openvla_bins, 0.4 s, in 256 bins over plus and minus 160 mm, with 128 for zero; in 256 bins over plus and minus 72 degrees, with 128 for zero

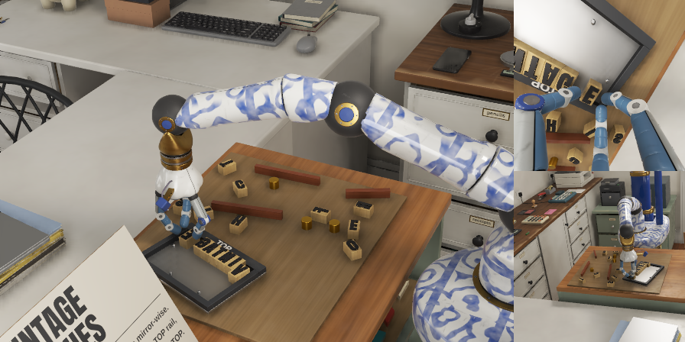R -146 109 1577, 3 84 55, -72 -36 59, 27, tips 0 -38 143, 11 6 147, -10 9 146. Base. Camera 988, -5 -84 -54

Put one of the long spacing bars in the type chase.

111 115 135 135 125 135 41 128 130 130 128 128 128 128 126 128 128 128 128
